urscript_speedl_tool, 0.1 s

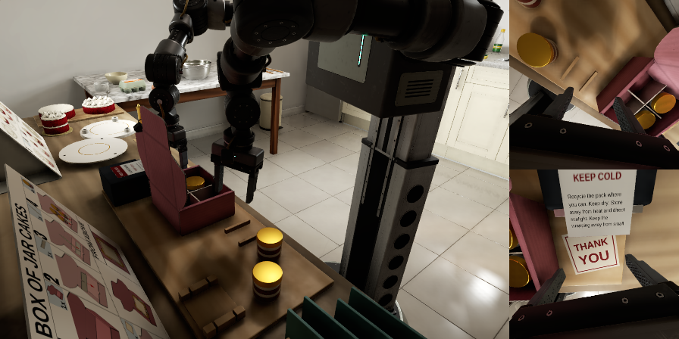R -250 456 915, 0 100 0, -74 0 67, 110. L -44 408 669, -9 100 1, -90 -9 44, 73. Base. Camera 528, 1 46 89, 100 -1 0

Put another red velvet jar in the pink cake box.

speedl(in_tool([0.000, 0.000, 0.000, 0.00, 0.00, 0.00]), a=5) # right
rq_move(0) # right
speedl(in_tool([0.019, -0.143, 0.008, 0.11, -0.07, 1.67]), a=5) # left
rq_move(85) # left
set_base([0.000, 0.000, 0.00])
